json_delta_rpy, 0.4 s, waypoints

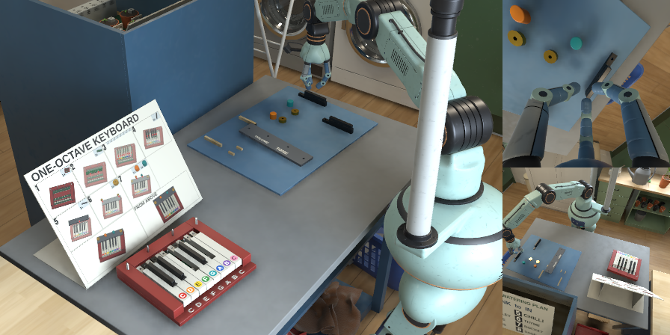R 629 -256 89, 0 1 -100, 6 -100 -1, 22, tips 0 -19 147, 16 10 147, -16 10 147. Base. Camera -576 1259 1140, 57 -58 -59, -71 -70 1

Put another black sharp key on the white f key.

{"arm": {"position": {"x": 11.2, "y": -30.1, "z": -27.9}, "rotation": {"roll": -0.4, "pitch": -0.4, "yaw": 0.0}, "thumb": {"thumb_x": 0.0, "thumb_y": -0.4, "thumb_z": 0.0}, "index": {"index_x": 0.0, "index_y": 0.1, "index_z": 0.0}, "middle": {"middle_x": -0.1, "middle_y": 0.1, "middle_z": 0.0}}, "base": {"forward": 0.1, "left": 0.0, "turn_left": 0.0}}
